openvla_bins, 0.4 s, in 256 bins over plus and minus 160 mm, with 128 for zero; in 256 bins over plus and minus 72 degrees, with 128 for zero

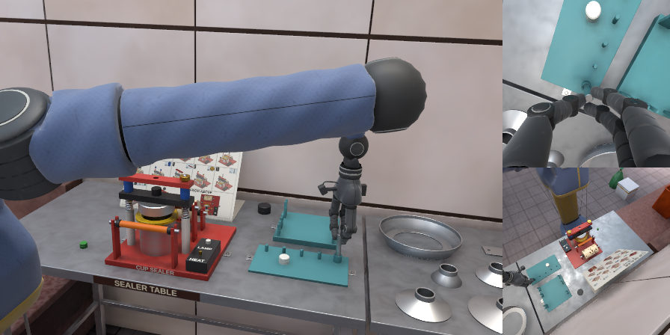R 258 191 1236, -4 95 32, -12 -32 94, 0, tips 0 -11 176, 15 16 179, -15 6 176. Base. Camera 659, 4 -95 -32

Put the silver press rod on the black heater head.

125 98 118 128 128 128 0 128 128 128 128 127 128 128 128 128 128 128 128
